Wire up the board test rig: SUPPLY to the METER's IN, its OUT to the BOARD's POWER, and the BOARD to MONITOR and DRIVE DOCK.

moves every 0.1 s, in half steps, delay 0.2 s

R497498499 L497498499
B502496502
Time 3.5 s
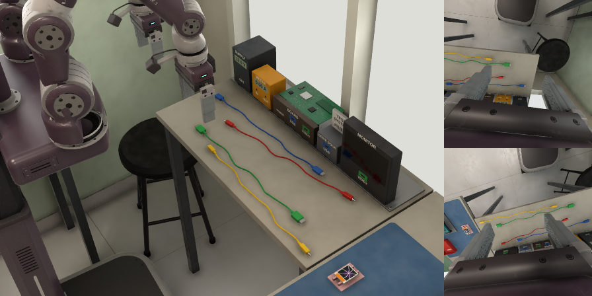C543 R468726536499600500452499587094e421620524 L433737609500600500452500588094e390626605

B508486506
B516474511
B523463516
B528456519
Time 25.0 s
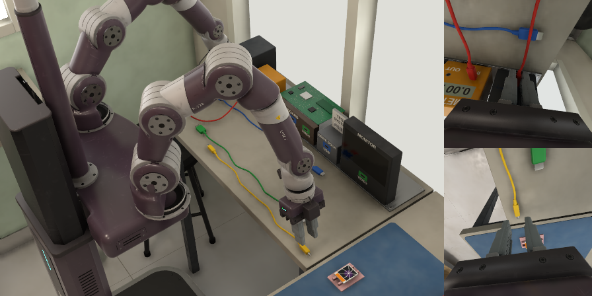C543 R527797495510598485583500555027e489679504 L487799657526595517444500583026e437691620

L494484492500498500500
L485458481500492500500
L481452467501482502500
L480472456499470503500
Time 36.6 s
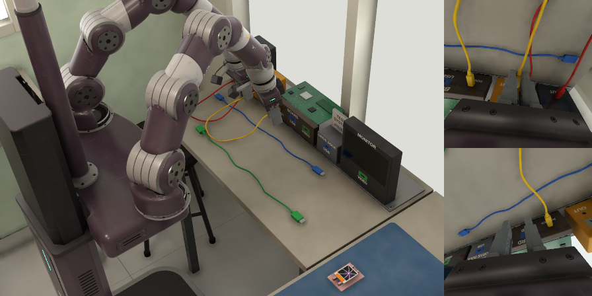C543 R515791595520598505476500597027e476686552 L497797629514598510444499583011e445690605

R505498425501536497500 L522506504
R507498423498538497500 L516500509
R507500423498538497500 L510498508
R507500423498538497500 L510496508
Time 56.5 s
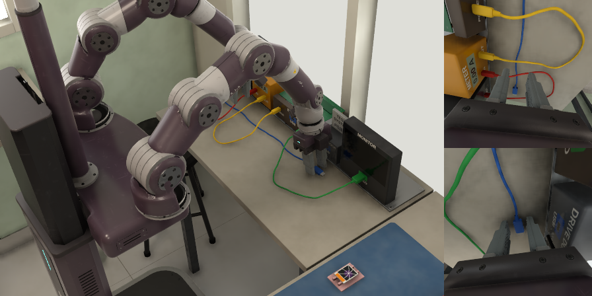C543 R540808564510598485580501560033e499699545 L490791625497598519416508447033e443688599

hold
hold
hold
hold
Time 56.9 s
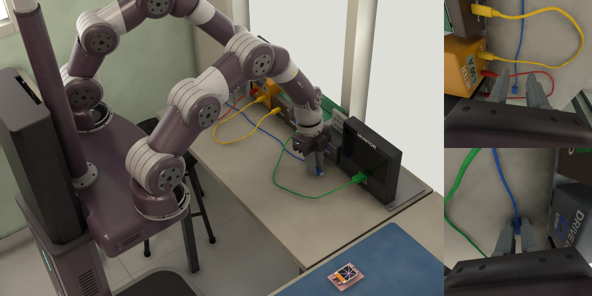C543 R540808564510598486580500560016e499699545 L490791625497598519416508447033e443688599

hold
R507476488
R512448475 L504498495
R519442453500502500500 L518498469
R526454435498504501500 L533498442
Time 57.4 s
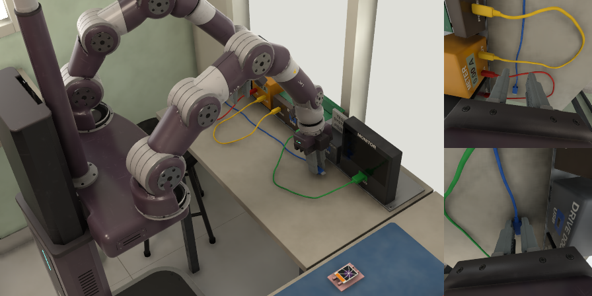C543 R542803561511598487580499560016e498695543 L490792625497598519416508447033e443688598

R532468426 L546498424
R536478423497502499500 L553500417
R536484423499504498500 L554504416
R536490423 L552510420
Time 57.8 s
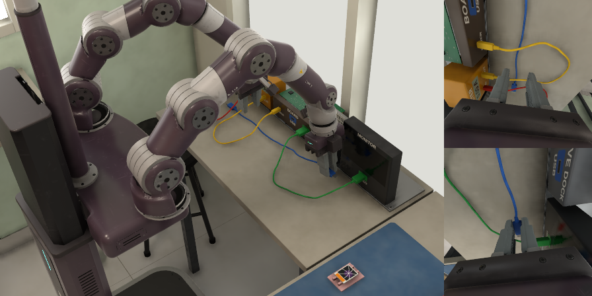C543 R548796546510599486581500559016e500690533 L500791610497598520416508447033e449692591

R534494422499504498500 L542520433
R534496422 L532526450
R534496425497502499500 L516518473
R534498425498504501500
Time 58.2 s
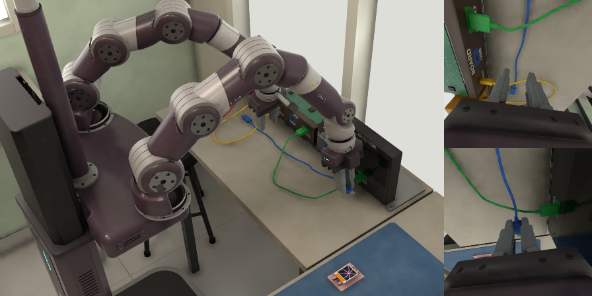C543 R557795529510599486582500557016e504690523 L510796595496598520416508447033e456699583

R534496425 L497498499
R532498426499502498500
R530498430499504498500
R525498440
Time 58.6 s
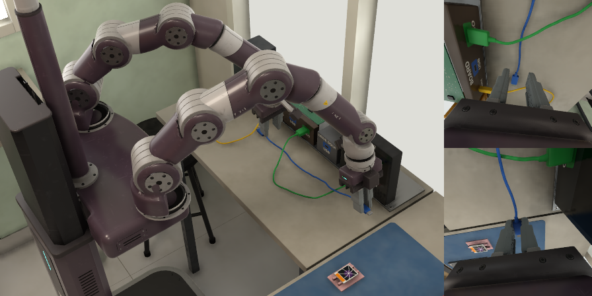C543 R565795512509599486584500555016e508692513 L511796594497598519416508447033e456700582

R514496467
hold
hold
R497498502
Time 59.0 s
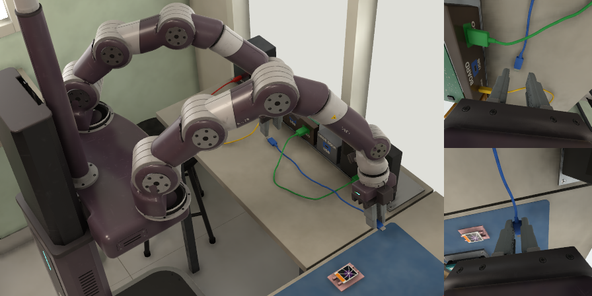C543 R569795504509599486584500554016e510694509 L511796594497598519416508447033e456700582

hold
hold
L503524498500506500500
L509546496500512500500
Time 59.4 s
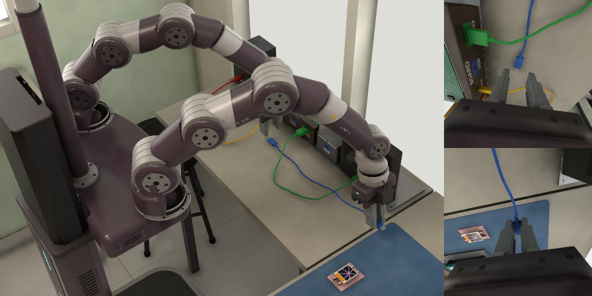C543 R569795504509599485584500554016e510694509 L511796594497598519416508447033e456700582

L508548497500510500500
L502540499
L497530499
L497520499
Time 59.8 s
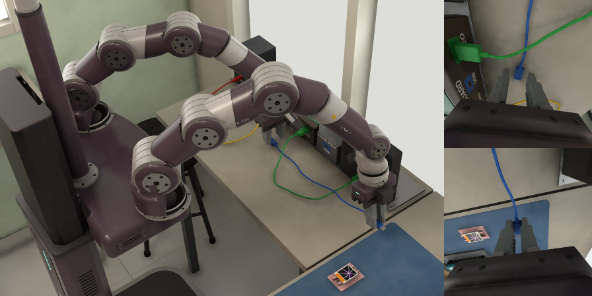C543 R569795504509599485584500554016e510694509 L513806593497598520413507452033e460707582

L497508499
L497506499499500498467
hold
hold
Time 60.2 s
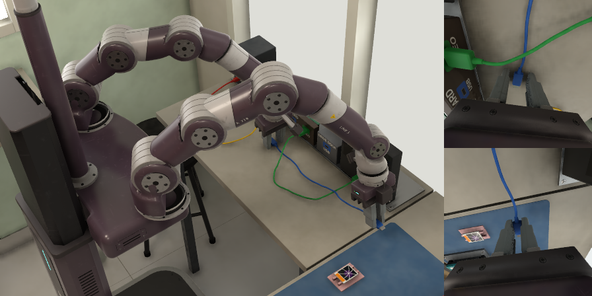C543 R568795504509599485584500554016e510694509 L512808593497598519413507452019e460708582

hold
hold
hold
R493496514500488500500 L499474506502508499500
R487494530500474500500 L498446508502514499500
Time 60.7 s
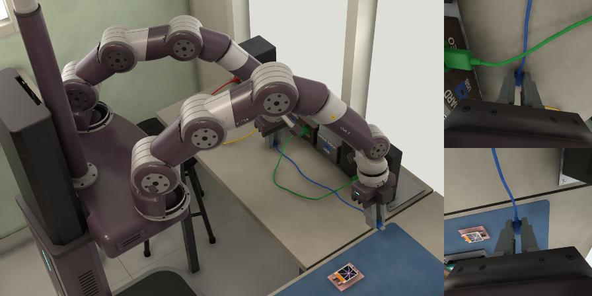C543 R568795504509599485584500554016e510694509 L512808593498598519413507452016e460708582

R479490538499468498500 L495440511500522500500
R476490540500466500500 L492454513500530500500
R477494542500464500500 L493468514500534500500
R480496542500464500500 L494476516500536500500
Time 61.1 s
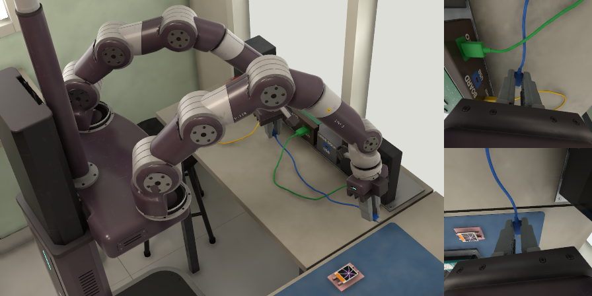C543 R565794512513598487570500571016e507691512 L512798595502598520406508467016e456700583

R480494542500466500500 L494482516501534502500
R479494540500464500500 L496486515501534502500
R477494542501464502500 L494490513498534501500
R477496542501466502500 L494490513500534500500
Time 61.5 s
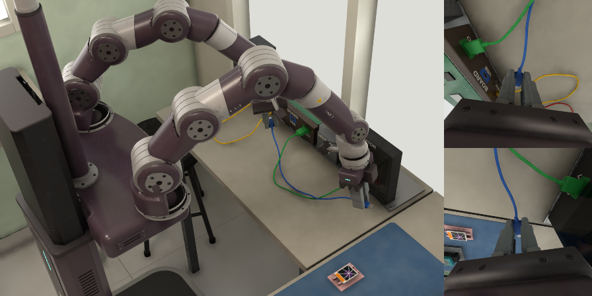C543 R561793521516598491547500588016e504688516 L511794598506598519400507494016e453696585

R477496542500466500500 L493494514500534500500
R480496542500464500500 L493496514500534500500
R479496540500464500500 L493496514500534500500
R479496540502464499500 L493498514500534500500
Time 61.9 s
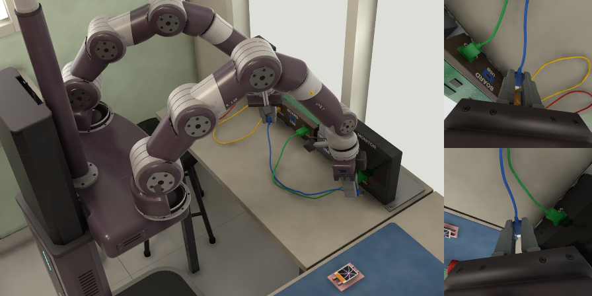C543 R557793530517598496522501598016e501686520 L510793601511598516402507521016e451693587

R477496542500464500500 L493498514501534502500
R477496542500466500500 L492498513501534502500
R477496542500466500500 L494496513500534500500
R477496542501464502500 L493496514500534500500
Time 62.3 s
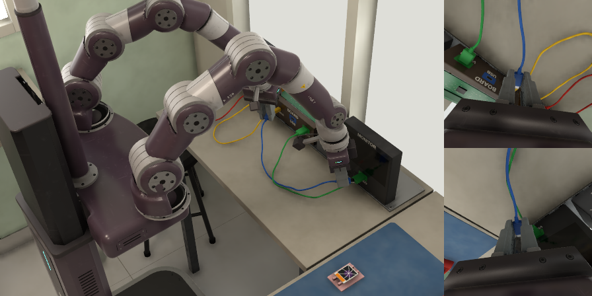C543 R552792539518598501494500600016e498684523 L509793604514598513411506546016e449691590

R477496542501464502500 L493496514500534500500
R479496540500466500500 L492496513500534500500
R477496542500464500500 L492494513501534502500
R477496542500464500500 L493494514501534502500
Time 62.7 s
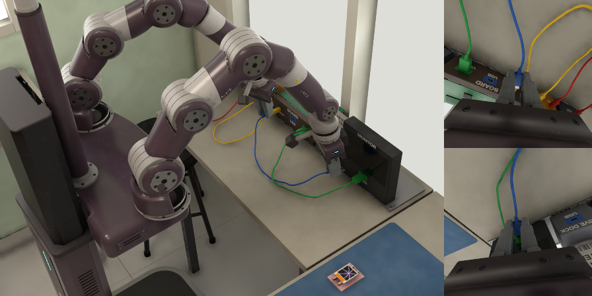C543 R548792548516599505468500595016e496684527 L508792607517598509426506567016e447690593

R480496535500470500500 L495494511500528500500
R484496527502476499500 L496494508502522499500
R491498516 L496496505502514499500
R495498503500496500500 L496498501500504500500
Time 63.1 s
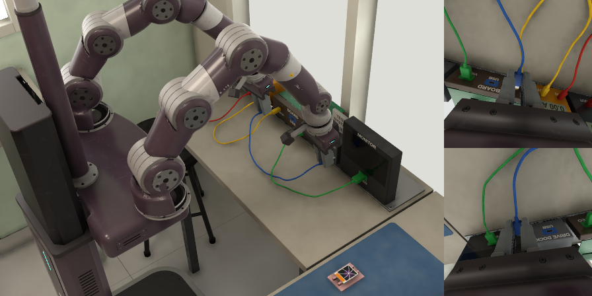C543 R544792556515598509446500584016e494683530 L507791610518598506443506582016e446689595

R497498499 L497498499
hold
R496500505 L502500496
R485506524 L516506477
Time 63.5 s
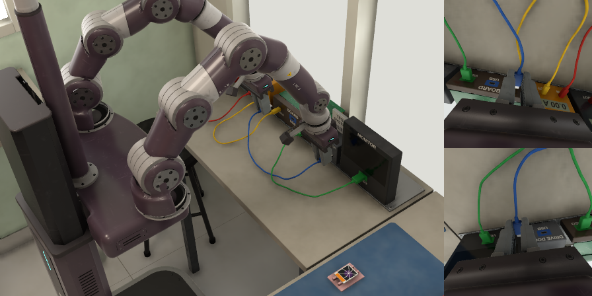C543 R544792557515598510444500583016e494683530 L507791610518598505445506583016e446689595

R473514547 L533514459
R475522553 L539522457
R483526550 L539526465
R496520537 L534522482
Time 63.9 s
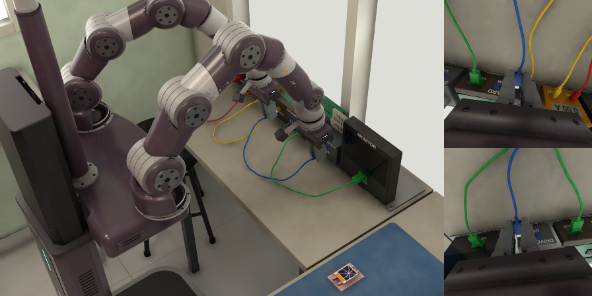C543 R540795565515598509445501583016e493686536 L513795603517598506444505583016e451694592

R508510526 L527514497
R511504517 L519504507
R512500511 L514498510
R511498509 L511498509
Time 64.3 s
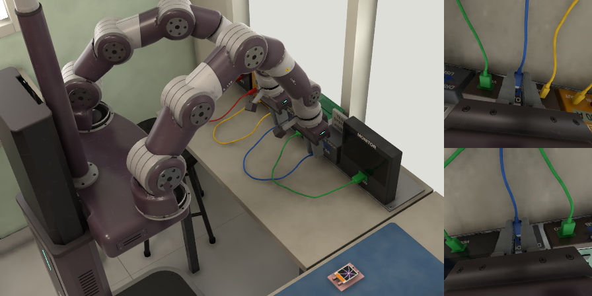C543 R541798571514599509445500583016e495690540 L520798601518598505444505583016e456700591

R510498508502502499500 L510498508
R513498508 L514496510501500497500
R518498512502500496500 L518496512502500496500
R523498516504500495500 L523496516503500493500
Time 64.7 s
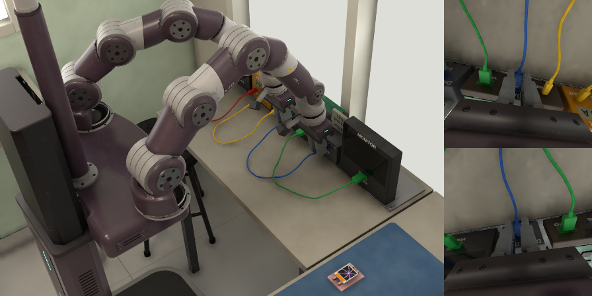C543 R543799573514599509445500584016e496692540 L522798603517598505445505583016e457702592

R527498518506500494500 L528498520504500492500
R522498514
R522496514503500493500 L524496518
hold
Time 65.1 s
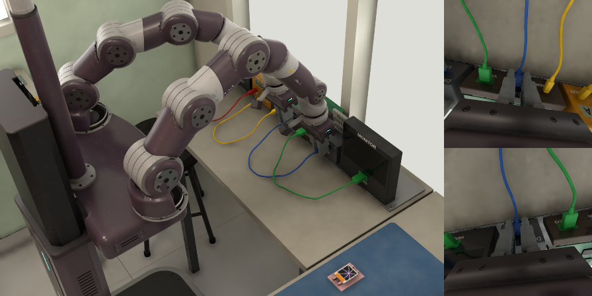C543 R544799573515598510445499583016e497693541 L524799604518598506445505583016e458704592

hold
R514498510502500496500 L514496510
R509498506 L509496506501498494500
R501498502501500497500 L501496502501498497500
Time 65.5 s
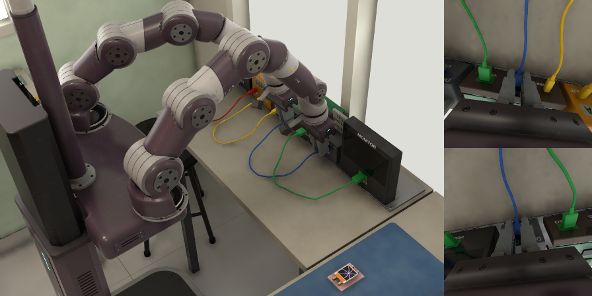C543 R544799573514598510445500583016e497693541 L524799604518598506445505583016e458704593

R497498499500500500500 L497498499500498500500
R497498499 L496498498
R497498499
hold
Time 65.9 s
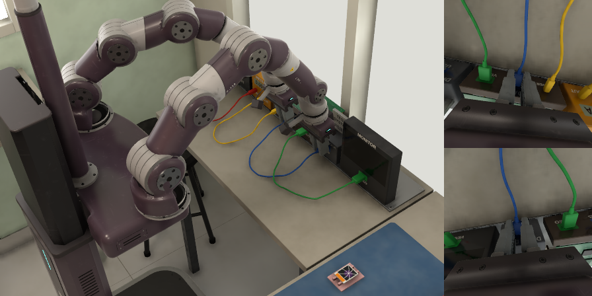C543 R544799573514599510445500583016e497692541 L524799604518598505445505583016e457702592

L497498499499500498500
hold
hold
R496498498500500500516 L496498498500500500516
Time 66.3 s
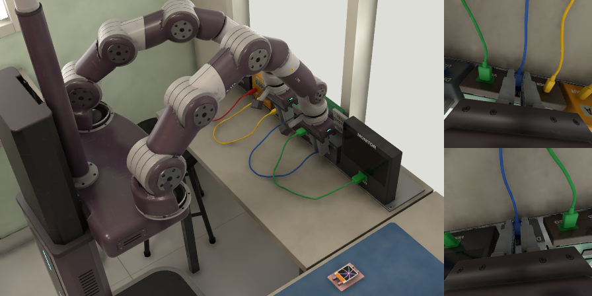C543 R544799573515598510445500583016e496692540 L524799604518598505445506583016e457702592

hold
L497496499
hold
R497494499 L496494501
